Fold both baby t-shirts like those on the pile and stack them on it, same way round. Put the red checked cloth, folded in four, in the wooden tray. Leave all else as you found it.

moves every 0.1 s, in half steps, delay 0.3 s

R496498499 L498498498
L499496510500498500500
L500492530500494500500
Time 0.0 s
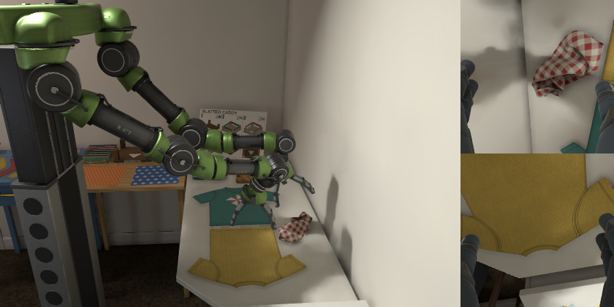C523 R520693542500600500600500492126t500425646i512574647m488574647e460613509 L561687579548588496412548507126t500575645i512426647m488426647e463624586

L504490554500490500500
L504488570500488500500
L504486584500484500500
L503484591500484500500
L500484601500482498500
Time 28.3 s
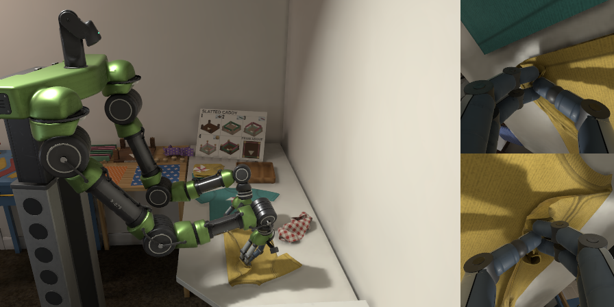C523 R515726532458591498432467435000t500495642i512505644m488507645e444675497 L498727588453588497579541454000t500505642i512493645m488497644e426688593

R500496498 Lt500503500i500496500
R500496498t500495500i500506500m500506500 L500496500t500506500i500494500m500493500
R502494498 L502494500
R504490499500500498500 L504490499499500496500t500503500
R508486499499502494500 L508486499501500492500m500498500
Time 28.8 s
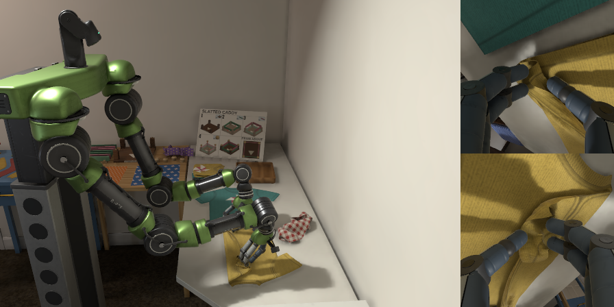C523 R516725532458591498432467435022t500480646i512519647m488519647e444674497 L499727588453588497579541454021t500520646i512481647m488482647e427688593

R510480501501502490500 L510480499500498488500
R514476500500504488500 L512476500502498486500
R516474500500504486500 L516472500502498484500
R518470499500504486500 L518470499502498484500
R518470501500504484500 L520470499501498482500
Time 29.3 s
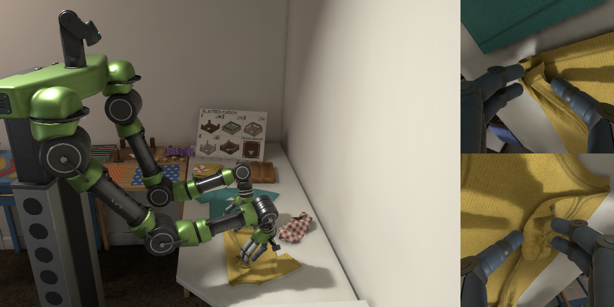C523 R517724532460592498431468435029t500476646i512523647m488523647e444674497 L501725588456590497580538455030t500524646i512477647m488477647e427688593

R520468501500504484500 L520468499501498482500
R520468501500504484500 L520468501503498479500
R520468499500504484500 L520468501503498479500
R518470499500502484500 L518470499503498481500
R516472500500502486500 L516472500502498484500
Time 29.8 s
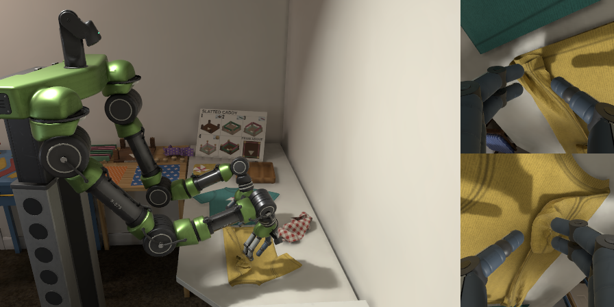C523 R521718532470595499426476437029t500476646i512523647m488523647e443675497 L505719588467594498585529456030t500524646i512477647m488477647e426688593

R514476500500502488500 L516476500502498486500
R512480500501502490500 L512478500500498488500
R508486501499502492500 L508486499501500492500
hold
hold
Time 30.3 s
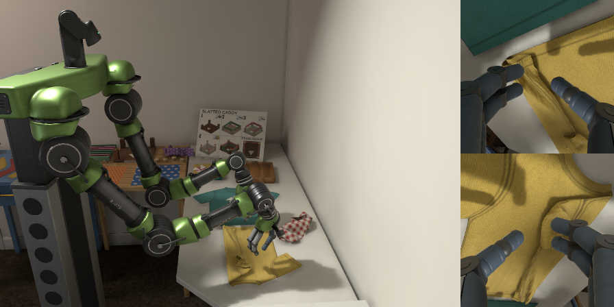C523 R526713532480598499423483439029t500476646i512523647m488523647e443675497 L509714589479598499589519458030t500524646i512477647m488477647e425689593

hold
R490502499503500495500t500497500i500502500m500503500 L504498501500498498500
R478504501505500491500i500503500 L512500500
R466506503506500485500t500494500i500506500m500506500 L518500501502496498500
R458506506507498481500t500497500i500503500m500503500 L522502501502494498500t500499500i500501500m500501500
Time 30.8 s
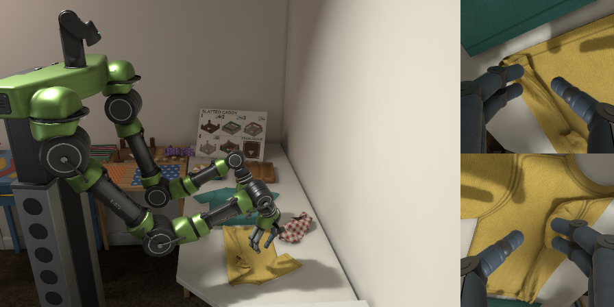C523 R527711532483599499422486440029t500476646i512523647m488523647e443675497 L510712589482598499589516458030t500524646i512477647m488477647e425689593

R454510506509498479500t500493500i500507500m500507500 L527502502503494495500
R450510507511498478500t500497500i500503500m500503500 L531502502501494496500
R449512507511498476500t500491500i500509500m500509500 L533502501501494496500m500501500
R449512507511498476500t500498500i500503500m500503500 L535504501501494496500t500499500i500501500m500501500
R450510507509498477500t500491500i500509500m500509500 L537504503503492495500
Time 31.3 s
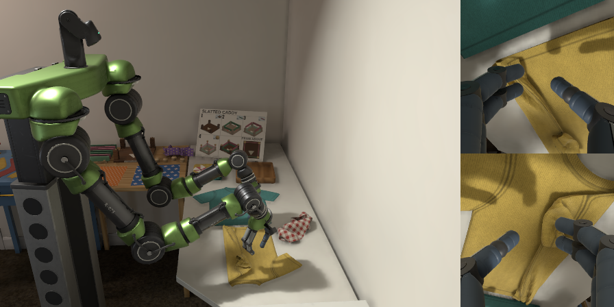C523 R522712533493600503421496439040t500471646i512528647m488528647e433681495 L514713589484599499591515461029t500523646i512478647m488478647e427688593

R452510507509498479500t500497500i500503500m500503500 L537504503503492495500t500498500i500502500
R458508506507500481500t500491500i500508500m500508500 L539502503503492493500t500499500i500501500m500501500
R464510505508500485500t500494499 L539502503503492493500t500499500i500502500
R474512504505500489500 L537504503503492495500i500501500m500501500
R484516502 L537502503503492495500m500501500
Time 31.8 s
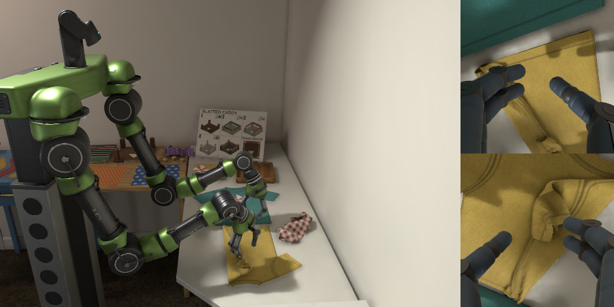C523 R512715535509599510423513438058t500462646i512537647m488537647e416688490 L522714590486599500593513465026t500522646i512479647m488479647e432687593

R490522501 L535504503501494496500
R492528501 L533504501501494496500
R490532499 L531502502501494496500
R490532499 L528502500501494496500t500499500m500501500
R492528501 L524500501501494496500
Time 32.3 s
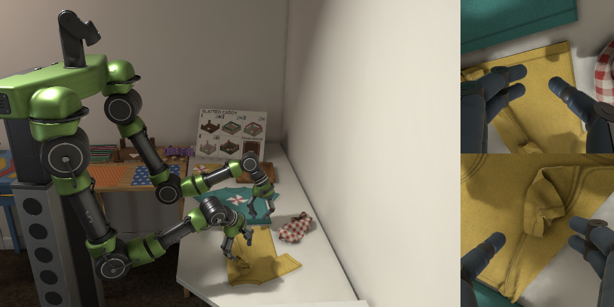C523 R508718536516598513424521438069t500456645i512542647m488542647e408690488 L530715591489599501595511471024t500521646i512480647m488480647e437685593

R496524501 L520500501
R507514503 L514500502502498498500
R517506508
R528500510
R532498512
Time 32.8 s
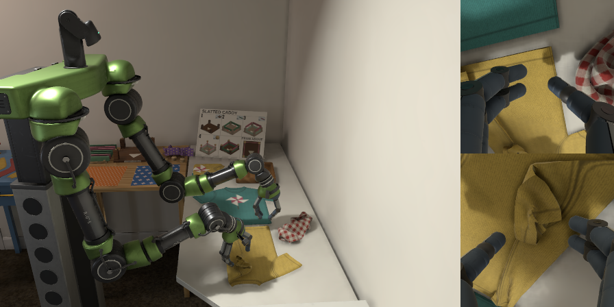C523 R506724536516598513424521438069t500456645i512542647m488542647e405691487 L536715591491600502596509474023t500520646i512480647m488481647e441683592

R534496509 L498498498
R534496509
R534494509
R532496510
R532496512
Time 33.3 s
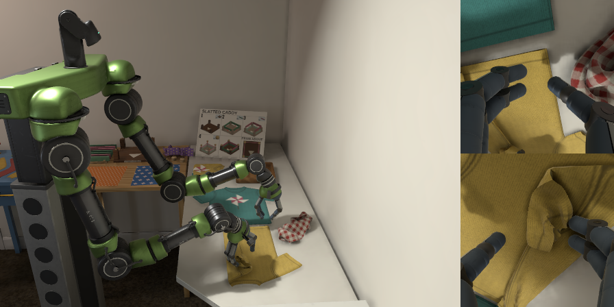C523 R511725538516598513424520438069t500456645i512542647m488542647e410690489 L537716591492600502596508475023t500520646i512480647m488481647e441683592

R532498510
R534496509
R533498507
R535496507
R535498507
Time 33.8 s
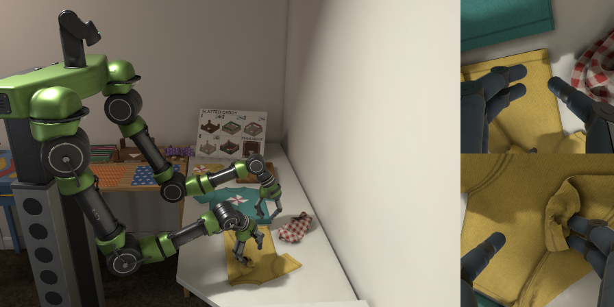C523 R519724540516598513424520438069t500456645i512542647m488542647e417688491 L537716591492600502596508475023t500520646i512480647m488481647e441683592

R535496507
R535498507
R535498507
R533498507
R533498507
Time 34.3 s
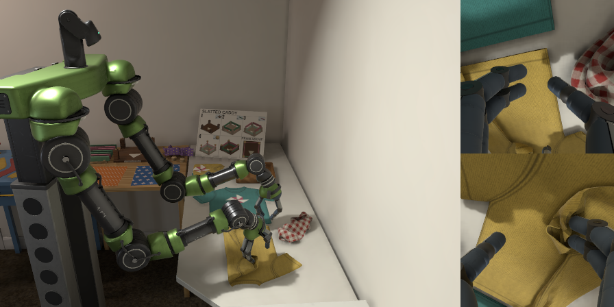C523 R526724542516598513424520438069t500456645i512542647m488542647e424686494 L537716591492600502596508475023t500520646i512480647m488481647e441683592

R533496507t500501500
R531492504498502502500t500505500i500497499m500497499
R528486498497502507500t500504500
R527482492493504509500t500505501i500495500m500495500
R531478488492506511500t500508500i500494500m500494500
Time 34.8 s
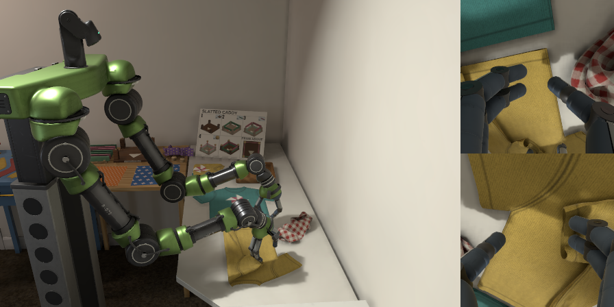C523 R533724544516598513424520438069t500456645i512542647m488542647e430683496 L537716591492600502596508475023t500520646i512480647m488481647e441683592

R534474485490506514500t500503500i500497500m500497500
R538472484488506516500t500505500i500495500m500495500
R538470484486508518500t500505500i500495500m500495500
R538470484486508518500i500491500m500491500
R538470484488508516500t500505500i500495500m500495500
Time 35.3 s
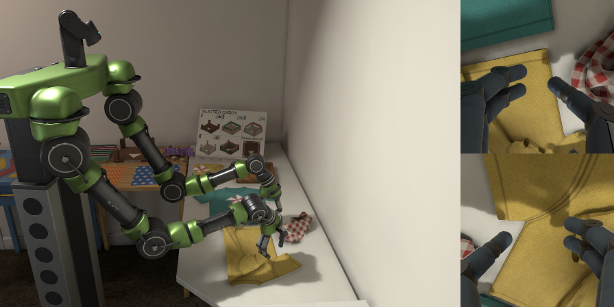C523 R540721543510599508421513440055t500464645i512536646m488536647e439677498 L537716591492600502596508475023t500520646i512480647m488481647e441683592

R536472485490506516500t500505500i500495500m500495500
R530476486490506514500t500505500i500495500m500495500
R525480488492504511500t500505500m500495500
R515486492t500504500i500495500m500495500
R507490495496502503500t500506498i500496499m500496499
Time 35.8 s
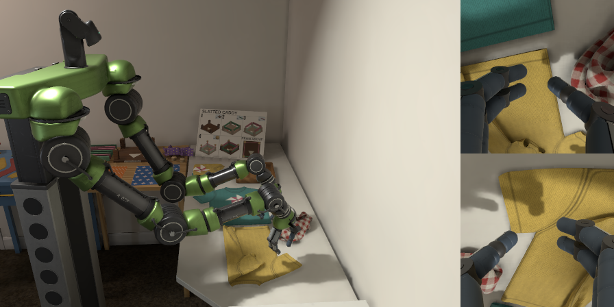C523 R548716540498600499418498443042t500470646i512529646m488529647e452667502 L537716591492600502596508475023t500520646i512480647m488481647e441683592

Rt500501500i500498500m500498500
hold
hold
hold
R502508500t500501500 L498506500
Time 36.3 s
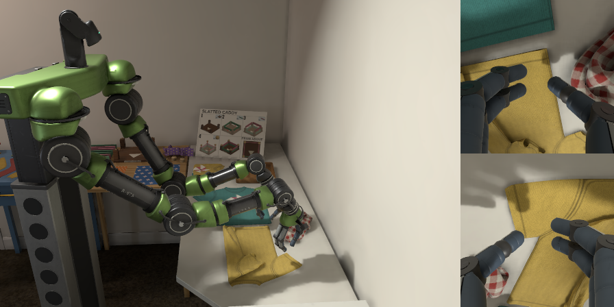C523 R551713538493600495417491445028t500477645i512523646m488523646e458661504 L537716591492600502596508475023t500520646i512480647m488481647e441683592

R506518499 L498514500
R510528499500498500500t500504499i500498499m500497499 L498522500
R514534500t500501500i500499500m500499500 L498528502t500501500m500499500
R516538500t500503500i500498500m500498500 L498532502
R518540499t500500501i500499501 L498536502i500499500
R518542499500498500500t500503500i500499500m500498500 L498536502
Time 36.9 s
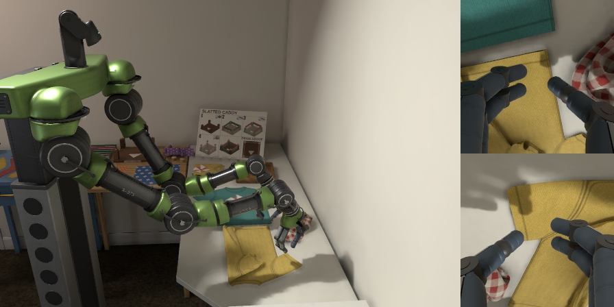C523 R552716538493600495417491445028t500477645i512523646m488522646e459659504 L537718591492600502596508475023t500520646i512480647m488481647e441683592

R518540499t500499500i500499500m500499500 L498532502
R516536500 L498530502
R512528498502498498500t500499500 L498524502
R506518497 L498516500
hold
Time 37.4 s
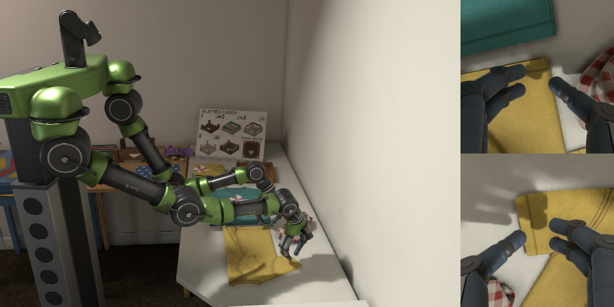C523 R556724538492600495418490444024t500479645i512521646m488520646e464652505 L537725592492600502596509475024t500521646i512480647m488480647e439684593

hold
hold
hold
hold
hold
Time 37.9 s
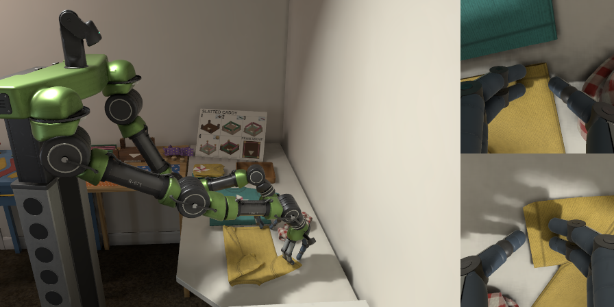C523 R558729538493600495418492444025t500478645i512521646m488520646e468646506 L537728592492600502596508475025t500521646i512480647m488480647e439684593

R493496497
R493494497
hold
hold
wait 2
R494498499 L498500500
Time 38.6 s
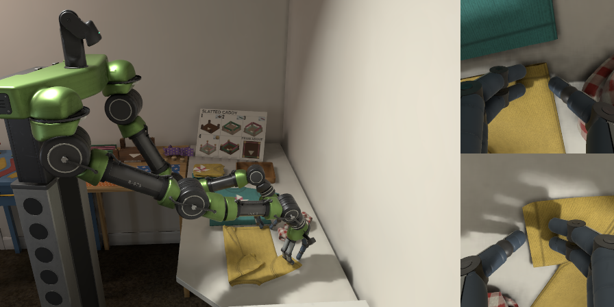C523 R558728538493600495418492443025t500478645i512521646m488520646e468647506 L537728592492600502596508475025t500521646i512480647m488480647e439684593

R493502497 L498502500
R493504497 L498506500
R495506497 L498506498
R496506499 L498508498
R496506499 L498508498
L496510499
R493506497 L496508499t500501500
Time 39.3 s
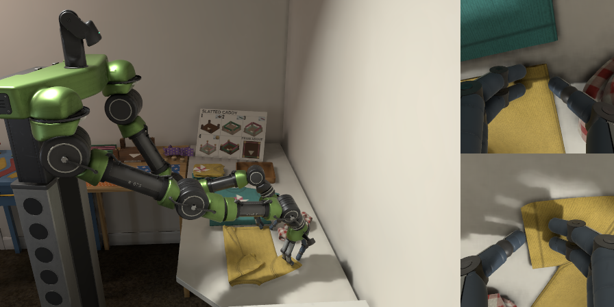C523 R558729538493600495418492443025t500478645i512521646m488520646e468647506 L537729593492600502596508475024t500521646i512480647m488480647e438684593

hold
R493504497t500498501 L496506499
hold
Rt500497501 Lt500502501i500500499
Rt500501500i500499500m500499500 Lt500499500i500503499m500501500
R491504495t500506498i500495498m500494498 L494506501t500496499i500505499m500504499
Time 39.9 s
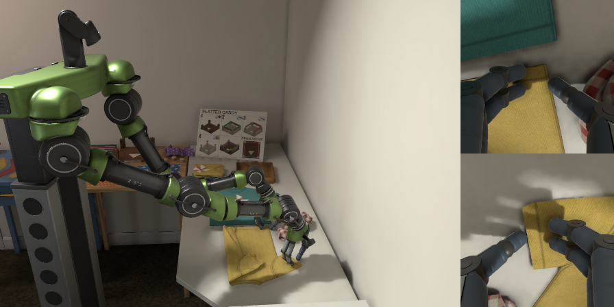C523 R558729538494600496418492443023t500480645i512521646m488520646e468646506 L537729593493600502596507475024t500521645i512479647m488480647e438684593

R489504493t500514495i500489497m500489497 L492506501t500490496i500509497m500509497
Rt500521491i500483494m500483494 L490504501t500483493i500514495m500514495
R489500493t500522489i500482493m500482493 L490502499t500476489i500520492m500519492
R489498495t500515493i500486495 L492500501t500482491m500515494
R491498495t500509497m500490497 L492500501t500487494i500512495m500512495
R491500495t500507498i500492498m500491497 L492502501t500490496i500510497m500510497
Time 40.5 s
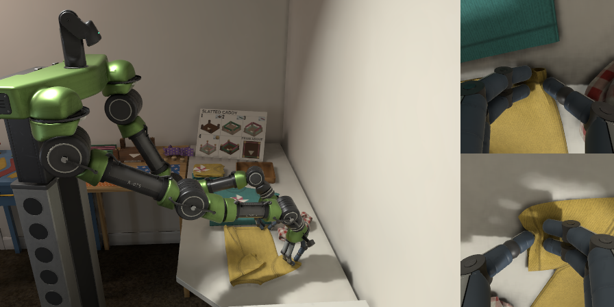C523 R557730538493600496418492443003t500491641i512512644m488511644e467648505 L536730593492600502596508475008t500512642i512488644m488487644e438684593

R491504493t500509496i500490496m500489496 L492504501t500487494i500512495m500512495
R489506493t500509496i500490496 L492506501i500513495
R489506493t500511495i500488495m500487495 L492506501t500485492i500514494m500514494
L492506501
R491506495t500514493i500486494m500486494 L490504501
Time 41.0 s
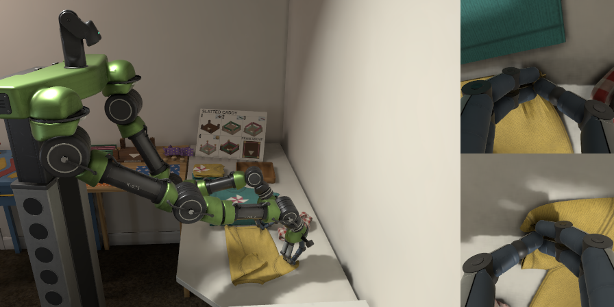C523 R556730537493600495418492444000t500497639i512507643m488507643e466651505 L535730593492600502596508475000t500505640i512494643m488493643e437685593

R489506493t500516491i500486493m500485492 L490506501t500484492i500514494
Ri500485493 Lm500514494
Rm500484492
L494506499t500483491
Li500515493m500515493
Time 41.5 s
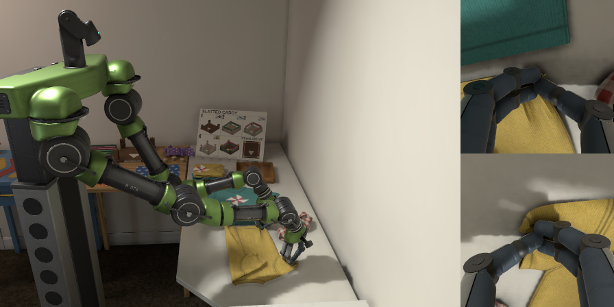C523 R556730537493600496418492443000t500497640i512506644m488506644e464653504 L534730593492600502596508475000t500505640i512495643m488494643e436685593

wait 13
R492496497 L494504499
R488486498 L494500499
R484476498t500516491 L492494499
R482466499 L492490499
R480460499500500498500t500516491i500485492 L490486499500500498500t500482490
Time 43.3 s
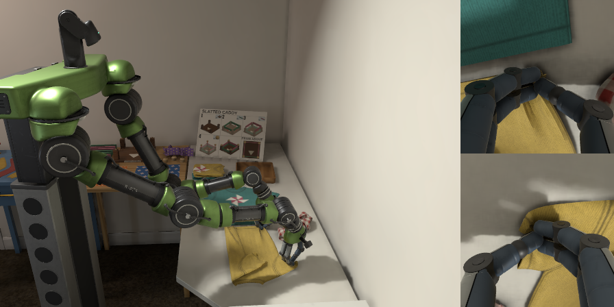C523 R555730536493600495418492443000t500497640i512505644m488506644e463654504 L534730593492600502596508475000t500505641i512495644m488494644e435685593

R475458497501500494500 L490482499501500494500
R471456498501500490500 L490480497501500490500i500516492
R467456497500500488500 L490480497500500488500m500516492
R465456497502498486500m500483491 L490482497500500486500
R461458497502498486500 L488482498502502484500
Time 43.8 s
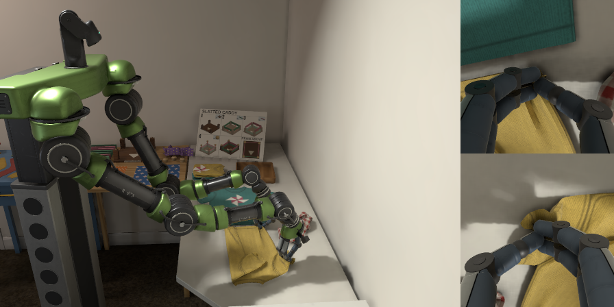C523 R552724536494600495418493443000t500498640i512505644m488506644e458661503 L532729593493600502596507475000t500505641i512495644m488494644e434686593

R457460496502498486500 L488482498502502484500
R453462497502500484500 L484484498502502484500
R449466495502500484500 L484484498499500482500
R447470495502498484500 L484486498499500482500
R447476495502498484500 L484488498499502482500
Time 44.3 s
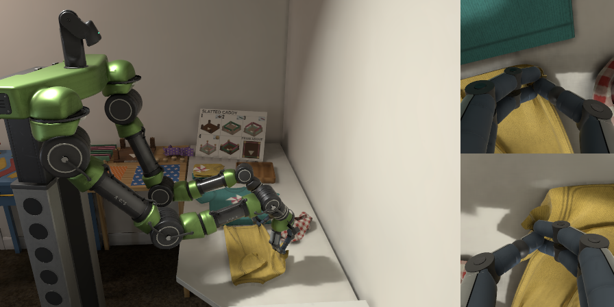C523 R545716536504600497418501443000t500498640i512505644m488506644e447671500 L531725593503600503597498474000t500505641i512495644m488494644e428688593

R445482496501498482500 L484490498501502482500
R445488496501500482500 L482494499501502482500
R443494496501500482500 L482496499501500482500
R443500496501498482500 L482498499501502482500
R445508496502498484500 L482500499501502482500
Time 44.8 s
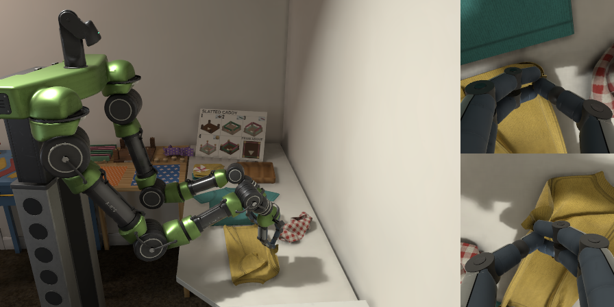C523 R536710535516599498419512442000t500498640i512505644m488506644e434680497 L528722593515599503595486473000t500505641i512495644m488494644e419690592

R447514495502498484500 L484502498499502482500
R451518497502498484500 L484502498499500482500
R453522497502500484500 L484506498499500482500
R457524496502500484500 L486506498502500484500
R459528498502500484500 L486508498502502484500
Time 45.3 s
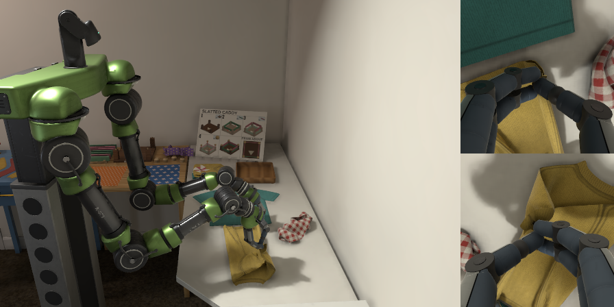C523 R525710535528596499422523442000t500498640i512505644m488506644e419687493 L525722593528596503593474472000t500505641i512495644m488494644e409692592

R463530497502498484500 L488508498502502484500
R467532499502498486500 L488510500500502486500
R471530496502498486500 L490510499500500486500
R475530497502498488500 L492508499500500488500
R477528497502498488500 L492508499500500488500
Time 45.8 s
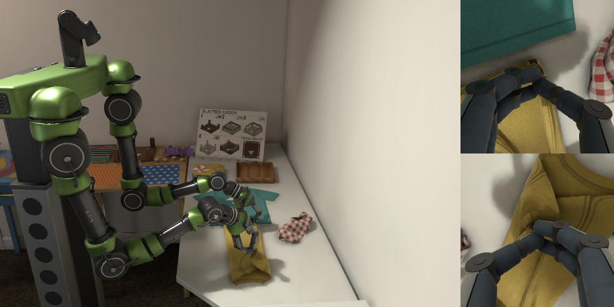C523 R517715534539592501425532442000t500498640i512505644m488506644e406691488 L523724593539592504589464471000t500505641i512495644m488494644e400692591

R482526499503500490500 L492508499500502488500
R484524498501500490500 L494508499501500490500
hold
R494508499 L498502498499500496500
hold
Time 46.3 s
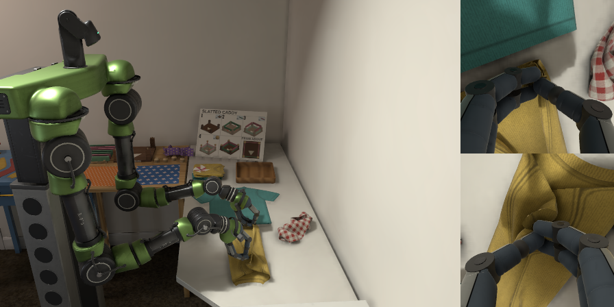C523 R512721534547588502429539441000t500500639i512503643m488506644e397692484 L522725593547588503585456471000t500505641i512495644m488494644e395692591

L498498500
hold
hold
hold
hold
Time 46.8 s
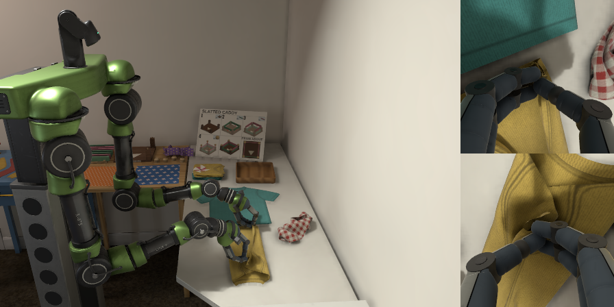C523 R511724534549587502430541441000t500500639i512503643m488506644e395692483 L521726593549587503584454471000t500505641i512495644m488494644e393692591

R500500500
R502500502
hold
hold
Ri500487493m500483491
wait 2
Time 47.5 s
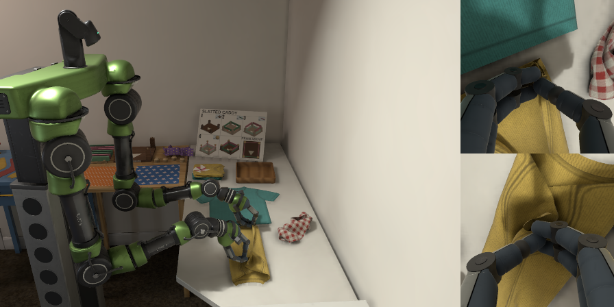C523 R512724534549587502430541441000t500500639i512503643m488506644e395692483 L521726593549587503584453471000t500505641i512495644m488494644e393692591

R496500499 L496500499500500502500
R492502499500500502500 L492502499
R490502499501500504500 L488502498
R490504499 L486502498501502504500
R490504499501500504500 L486502498
R490504499501500504500t500514492 L486502500499502504500t500484491i500514493m500514493
R490502497501500508500t500509496i500492496m500488494 L486502500499500508500t500488494i500511495m500511495
R491500493500498512500t500496503i500502501m500499500 L488500502500500512500t500490496i500510496m500510496
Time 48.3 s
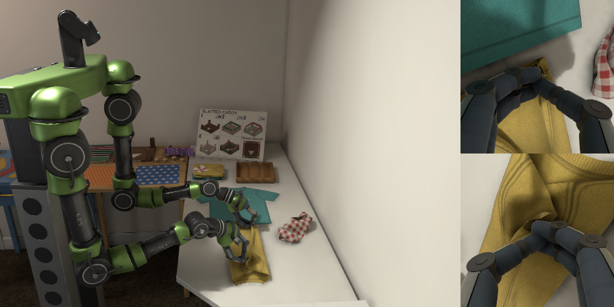C523 R510724534548588502430540441000t500500639i512503643m488505644e395692483 L520727592548588503584455470000t500505641i512495644m488494644e392692591

R490498489498498516500t500487506i500509503m500506502 L488498502500500516500t500494498i500506498m500506498
R490496489499498518500t500484506i500510503m500510503 L488498502499500518500t500504502i500497501m500498501
R490496489499498518500t500487504i500509502m500509502 L488498504499500518500t500510504i500492502m500492502
R490496489499498518500 L488498504499500518500t500512504i500490502m500491502
R490498489499498518500t500496500i500505500m500504500 L488498504499500518500t500513503i500489501m500489501
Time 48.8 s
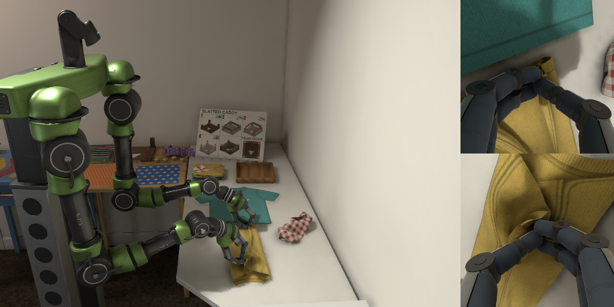C523 R509725533541591503427535441000t500494643i512507645m488507645e395692483 L517727593542591502587461470000t500505641i512494645m488494645e393692591

R490498489499498518500t500496500i500504500m500504500 L488498502499500520500t500506501i500494500m500494500
R488498490499498520500i500504500 L488498502499500522500t500504500i500496500m500496500
R489498492497498523500t500496500i500504500m500504500 L488498502499500524500t500503500i500497500m500497500
R487500492497496525500 L486498502500502526500
R487500494497496525500t500497500i500504500m500504500 L488498502502502528500t500503500i500496500m500496500
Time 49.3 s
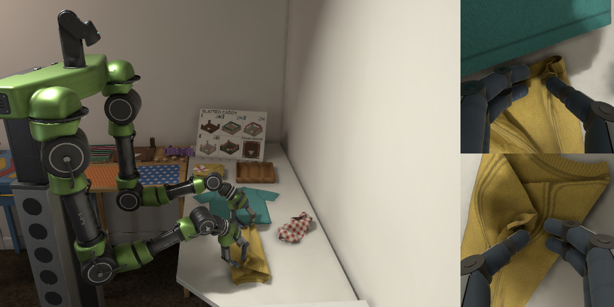C523 R507725531529596502424525440017t500482645i512516646m488517647e399692485 L515727593529596501592473470019t500518645i512483646m488483646e397692591

R487500494497496525500 L488498500500504528500
R487500494497494525500t500497500i500503500m500503500 L488498500500504528500t500503500i500497500m500497500
R487500494497494525500 L486498500500504528500i500498500
R485500494497494525500t500497500i500502500m500502500 L486498502502502526500t500502500i500498500m500498500
R481498495495496521500 L486496502503506522500
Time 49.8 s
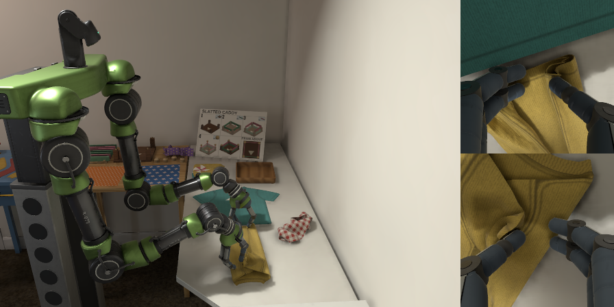C523 R504725529513599501423511437026t500478646i512521646m488521647e404691487 L512727594511599501595490469026t500522645i512479646m488479646e404692592

R477496495494494517500i500502500m500502500 L486496500503508518500t500501500i500498500m500498500
R473496496492494513500 L484496500504512514500t500501500
R473496494490492512500t500499500 L484494500504512514500t500502500
R471496494490492512500i500501500 L484496500506512511500i500499500m500499500
R473496494490492512500t500499500i500501500m500501500 L484496500506512511500i500499500m500499500
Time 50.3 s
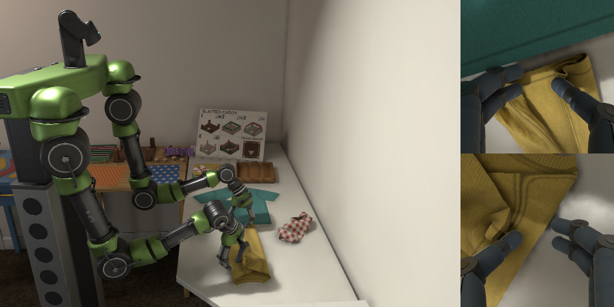C523 R500725528498600498425497434032t500475646i512524646m488524647e410690488 L509727594495600502594506465031t500524645i512476646m488476646e412691592

R473496496490492512500t500499500 L484496500506512511500
R473494496490492512500 L486494500504512512500
R477488495 L488486500
R481480497 L492478499
R488472498 L494468499
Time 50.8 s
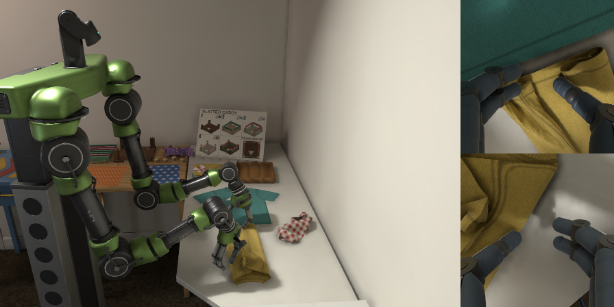C523 R495725527490599491429486431034t500474646i512525646m488525647e410690489 L506727594487599507590515458034t500526645i512475646m488475647e414691592

R488466498 L493462497
R488460500 L493458497
R488458500 L493456497
R488456500 L493454497
R488458498 L493454497
